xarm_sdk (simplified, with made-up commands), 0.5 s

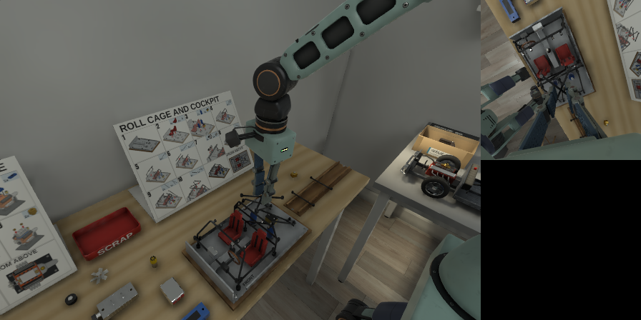R 447 76 173, 0 0 -100, 99 -17 0, 21. Base. Camera 170 442 596, 57 -58 -59, -69 -72 4
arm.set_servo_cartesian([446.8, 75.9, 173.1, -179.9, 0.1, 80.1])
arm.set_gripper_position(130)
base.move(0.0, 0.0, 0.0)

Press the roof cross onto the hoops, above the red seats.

arm.set_servo_cartesian([447.5, 142.7, 142.5, -179.8, 0.0, 90.2])
arm.set_gripper_position(0)
